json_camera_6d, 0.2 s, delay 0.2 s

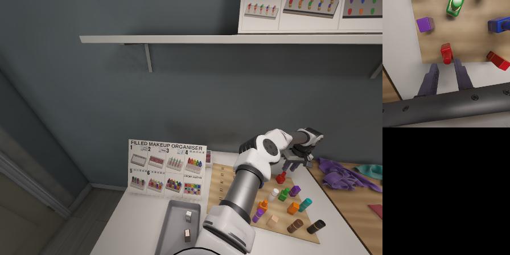R 526 224 690, 0 82 57, -100 -2 3, 30. Base. Camera 712, 0 -82 -57
{"arm": {"position": [0.526, 0.224, 0.690], "rotation": [-0.041, 0.569, -0.822, -0.999, -0.023, 0.034], "gripper": 0.030}, "base": [0.000, 0.000, 0.000]}

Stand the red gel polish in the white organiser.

{"arm": {"position": [0.524, 0.232, 0.699], "rotation": [-0.042, 0.569, -0.821, -0.999, -0.022, 0.036], "gripper": 0.030}, "base": [0.000, 0.000, 0.000]}
